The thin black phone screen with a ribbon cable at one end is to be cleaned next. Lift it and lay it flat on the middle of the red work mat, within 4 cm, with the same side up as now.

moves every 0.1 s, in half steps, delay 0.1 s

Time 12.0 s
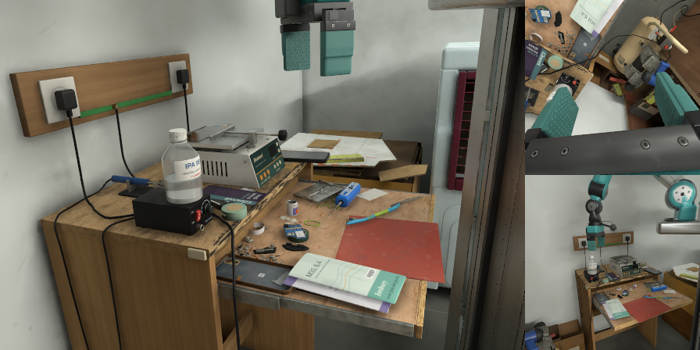C519 R517513389500600500537500407094e546393406

hold
R494502513500498500500
R487506531500494500500
R476510557502488501500
R465514576501484503500
R459516591501484503500
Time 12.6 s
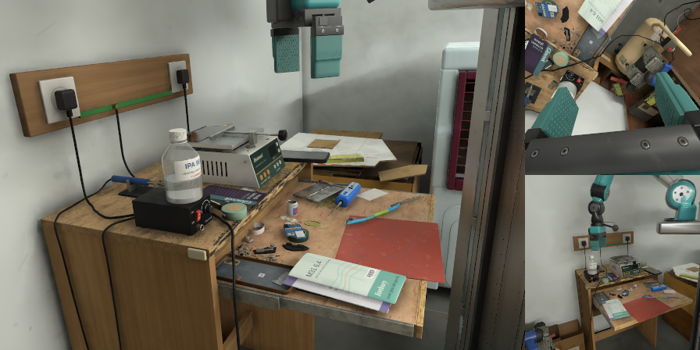C519 R512515400499600500544501410094e542394412

R457518599502484501500
R456520603504482502500
R453520604503482503500
R453518604501482503500
R453518604502482501500
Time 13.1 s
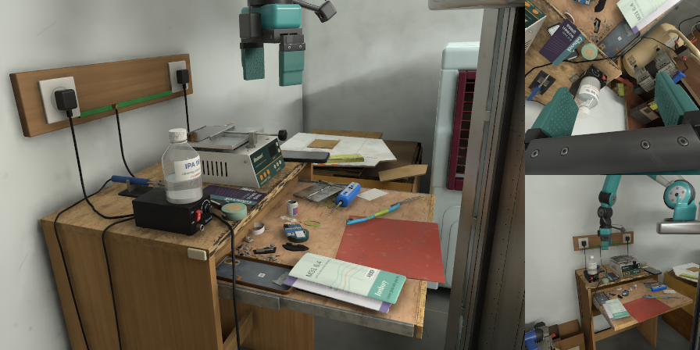C519 R500520427497600501558503419094e532398429

R455518600504482502500
R456518598503484503485
R456518603503484503500
R453520604502482501475
R454520602502482501500
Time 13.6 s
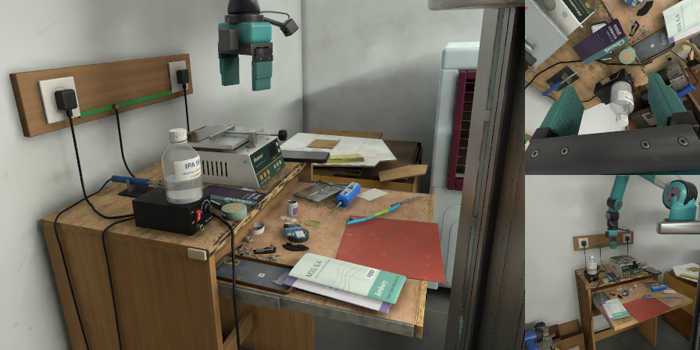C519 R488525454496600503570505429058e527406447

R455522600503484503475
R456524598503484503500
R455530600501482503474
R456532597501482503500
R456536597503482503488
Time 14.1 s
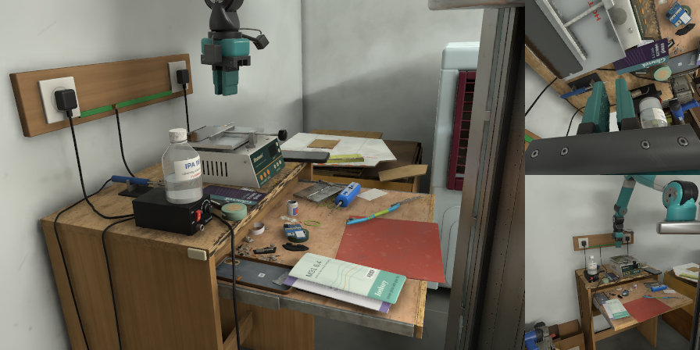C519 R476532481494600503581507441008e523420464

R457540595504484502500
R458542593504484502500
R461542586503482503500
R466540575503482503500
R471534562501486503500
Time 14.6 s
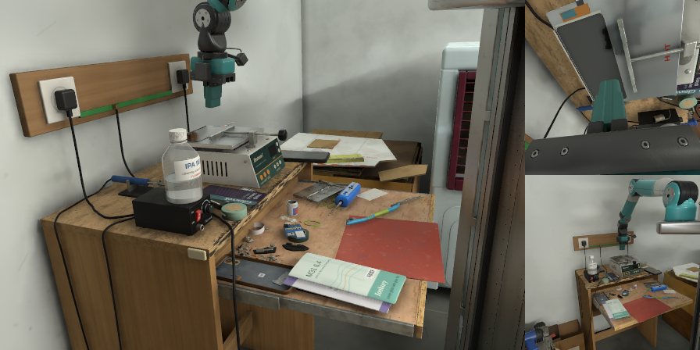C519 R466543505492600504589509455000e521440476

R478526545501488503500
R487516529
R493506510502496501500
hold
hold
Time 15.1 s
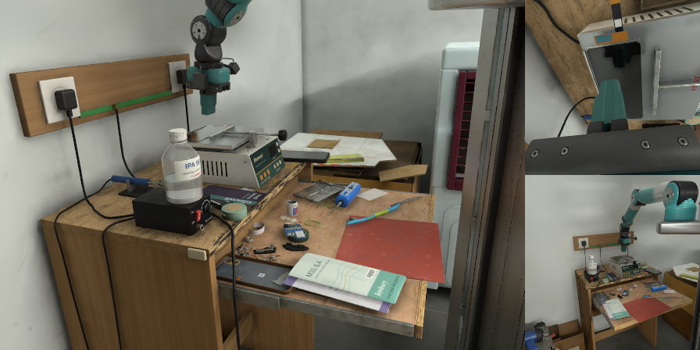C519 R463547511490599504592510461000e521449479

R501502498
R500518496
R501536494
R501542494
R501536494
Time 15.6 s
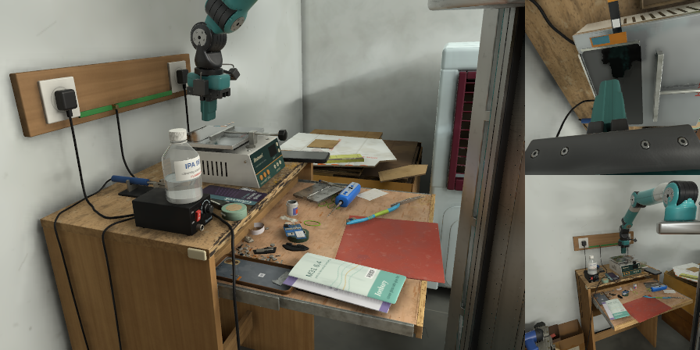C519 R463553510491599504592510461000e521454479

R500530496
R501522498
R505512504
R508502512
R514502519
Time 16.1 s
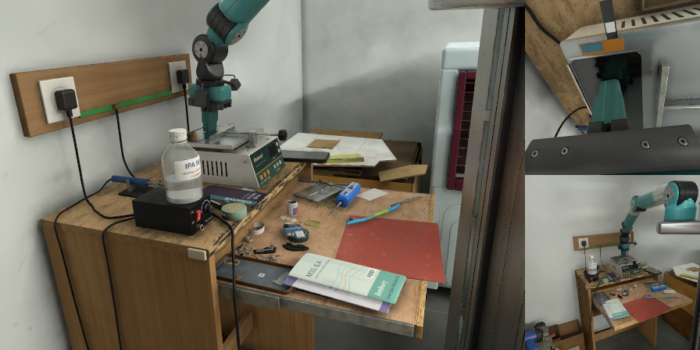C519 R464557511490599504592511461000e521458480

R518502523
R521502527
R521502527
R521502527
R520502524
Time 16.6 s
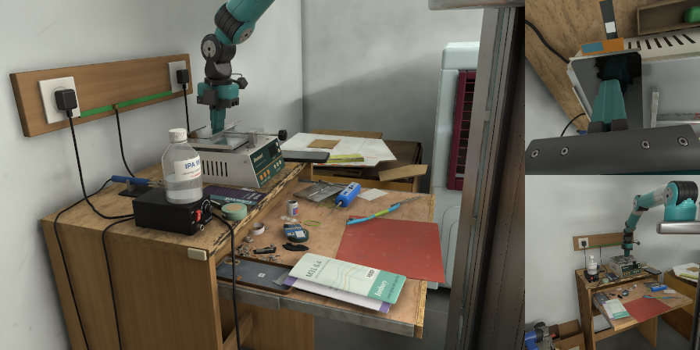C519 R469557518490599504591511461000e524457484

R515502520
R513500516
R509494510
R504486506500500500528
R502486510499500497500
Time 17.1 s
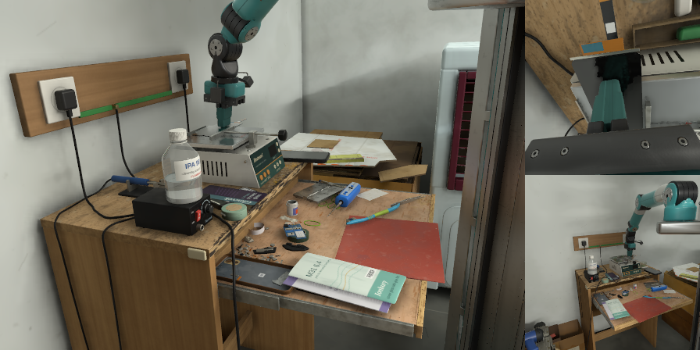C519 R471556521490599504591511461008e525455486

R507494518497500492540
R509498524496500489530
R511498524495500491535
R509498524497500492500
R508500521497500492500
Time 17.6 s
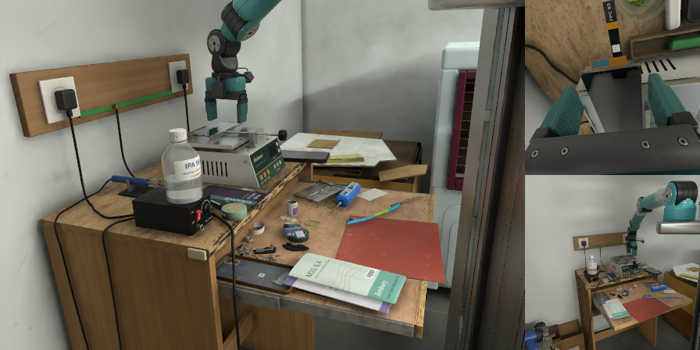C519 R473555526497600501592503461082e527460488

R505500513
hold
hold
hold
R500506500500500500497
R500514500
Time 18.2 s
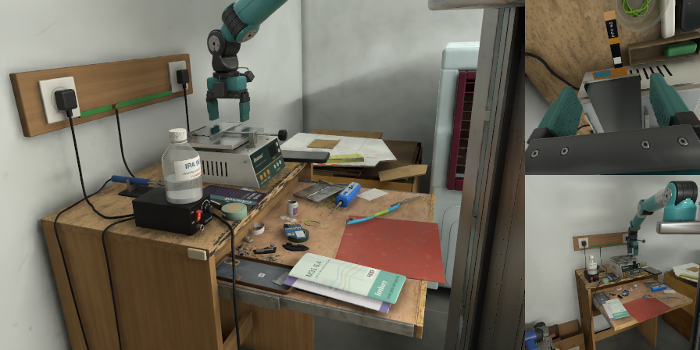C519 R474555528500600500592500461081e528464489

R501518498
R500512500
R500506500
hold
hold
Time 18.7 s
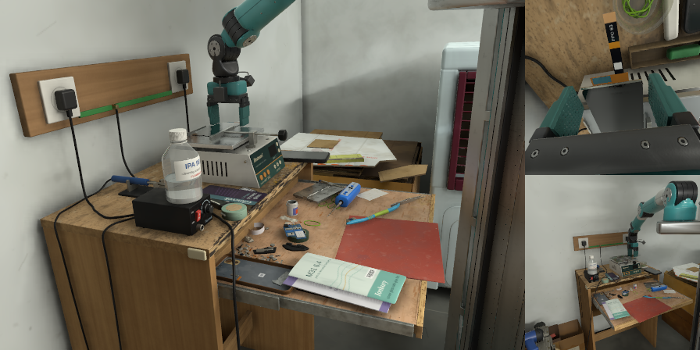C519 R474558528500600500592500461079e528468489

R500500500500500500495
hold
hold
R500500500500500500495
hold
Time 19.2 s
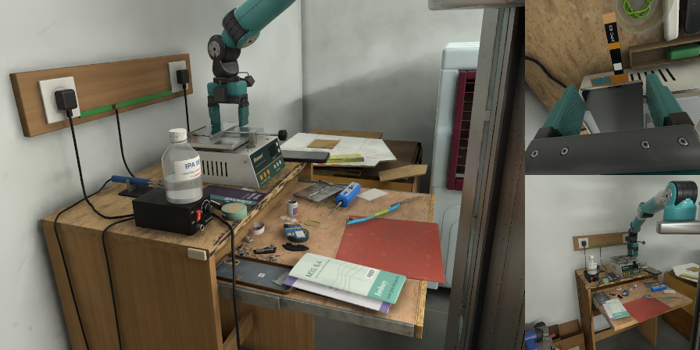C519 R474558528500600500592500461070e528468489

R500500500500500500495
hold
R500498500500500500495
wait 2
R501498498
R501486498
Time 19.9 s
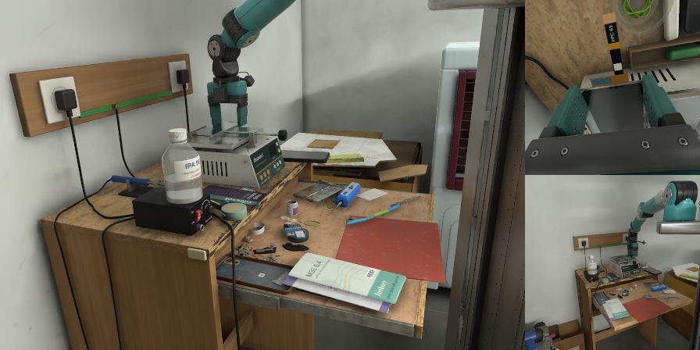C519 R474558528500600500592500461067e528467489

R500472500
R500464500
R500466500
R500478500
R500492500
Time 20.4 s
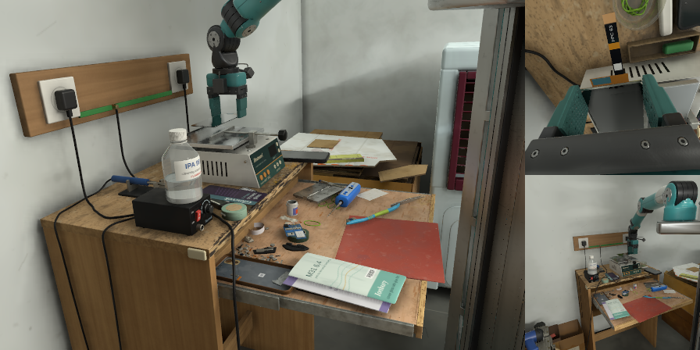C519 R474551528500600500592500461067e527459489

hold
hold
R517494486
R536488467
R554480449
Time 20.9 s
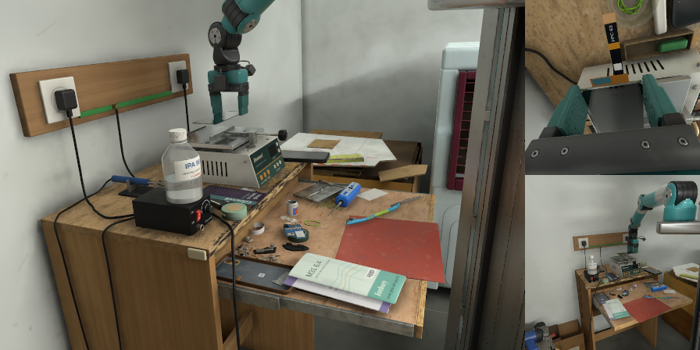C519 R478550525499600500592501461067e527451489

R567480435
R578480425501498498500
R584486421
R586492422498498499500
R586498422498498499500
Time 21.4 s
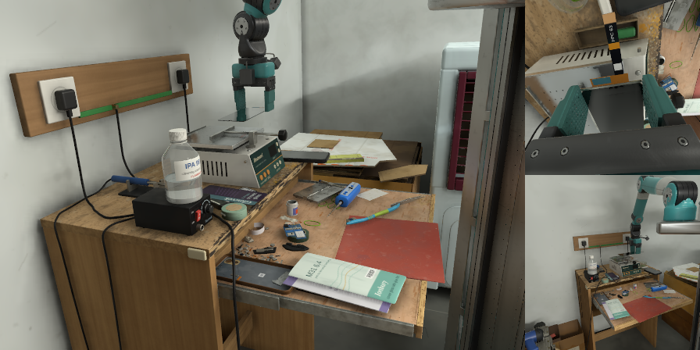C519 R497546507499600501592501462067e530428484

R584502421
R581506422499498497500
R583512423498496499500
R583520423
R582528424
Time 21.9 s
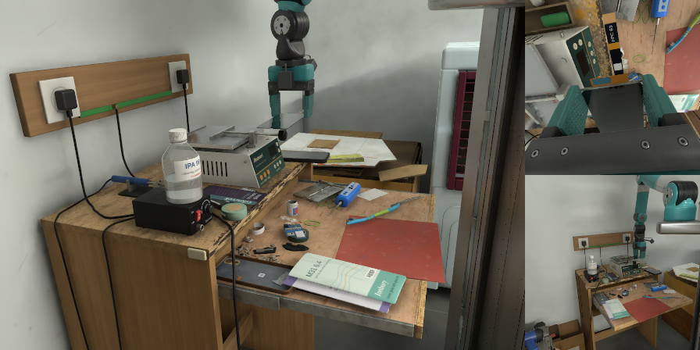C519 R519548486499600500593501464067e530421479

R577534427501498498500
R576542428
R573550431498498499500
R571558435498496499500
R569564436
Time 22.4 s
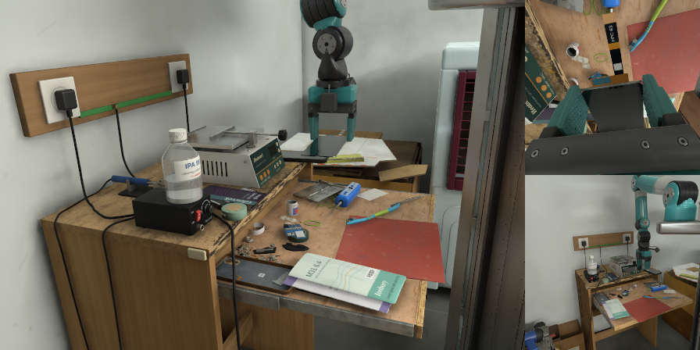C519 R539560467500600500594500466067e523434476

R566566437500498500500
R565570439
R563572440500498500500
R562574442
R551576452
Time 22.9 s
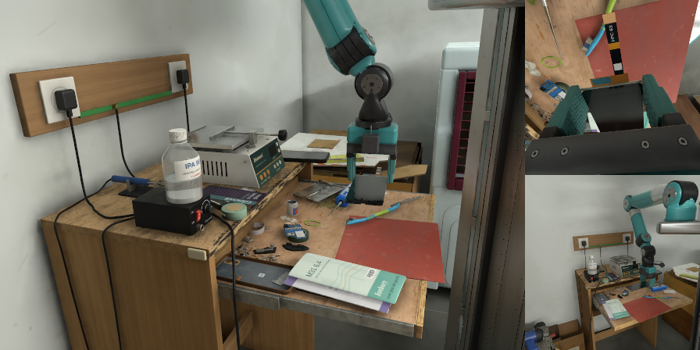C519 R556579451500600500595500467067e515464465

R539578465
R525576478
R512566488
R504552495
R501536498
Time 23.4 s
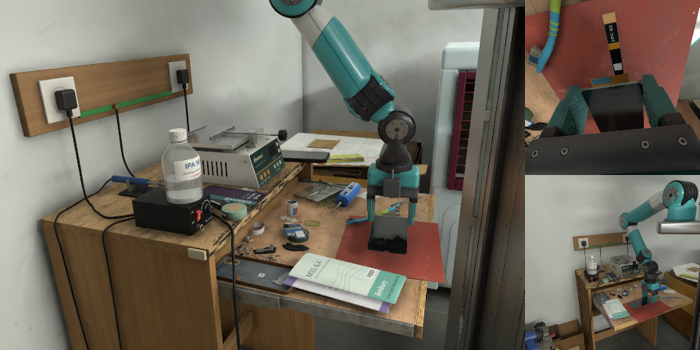C519 R562598445500600500595500467067e517485456

R500518500
R500506500
hold
hold
R500508500
R500518500
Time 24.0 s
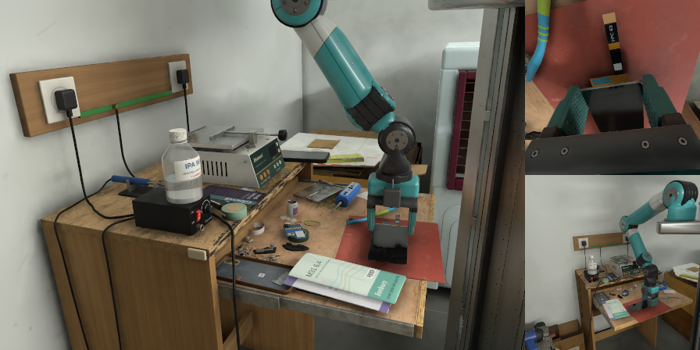C519 R562600445500600500595500467067e518487456

R500520500
R500514500
R500508500
hold
hold
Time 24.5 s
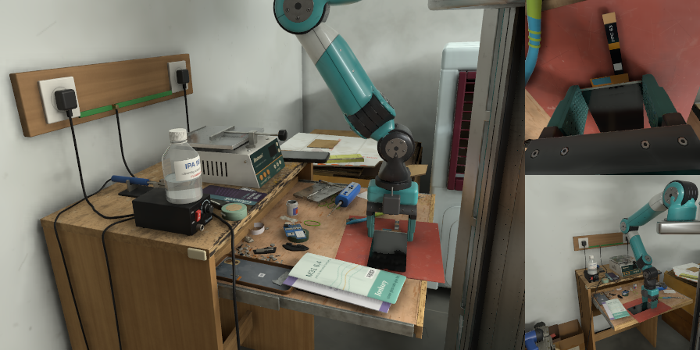C519 R562604445500600500595500467067e519490456

R500500500500498500514
hold
hold
hold
R500496500
R501478503
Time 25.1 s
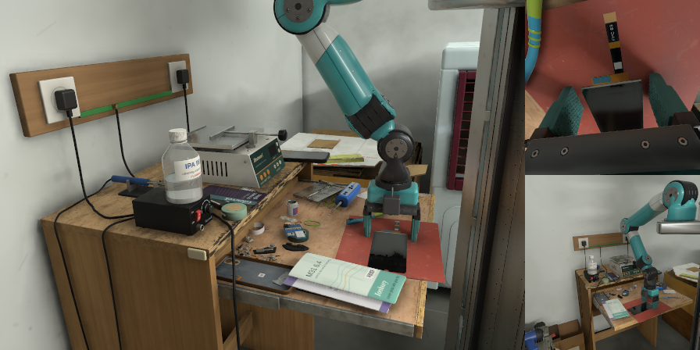C519 R562604446500600500595500468081e519490456

R503458508500500500513
R507440520
R511428535
R515426546
R518432549
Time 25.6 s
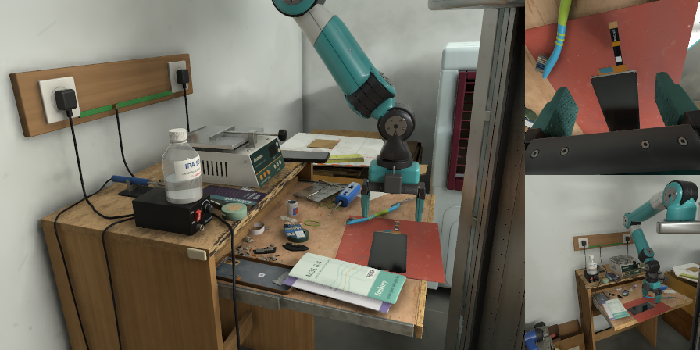C519 R564590451500600500595500468094e520477472

R516446544
R513460536
R507478520
hold
hold
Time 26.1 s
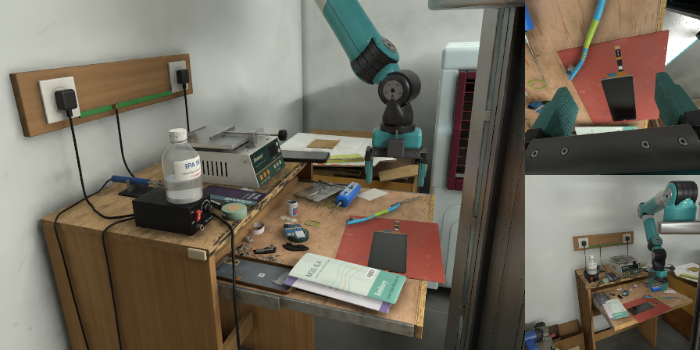C519 R567579460500600500595500468094e528468489

hold
hold
hold
hold
hold
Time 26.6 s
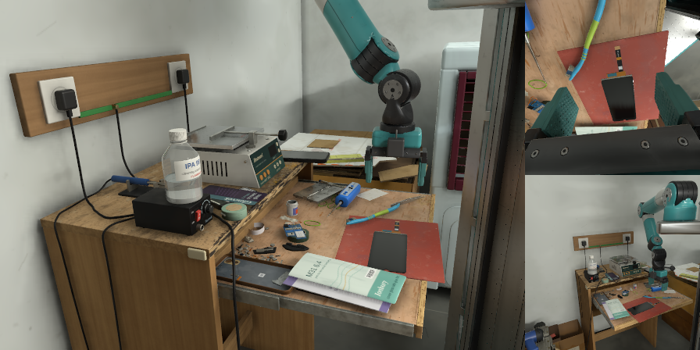C519 R567579460500600500595500468094e528468488

hold
hold
hold
hold
hold
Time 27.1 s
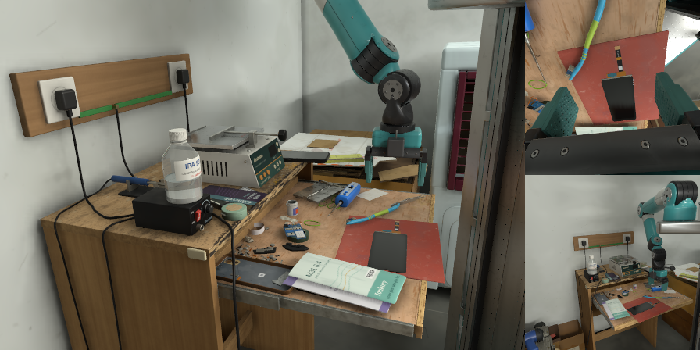C519 R567579460500600500595500468094e528468488

done
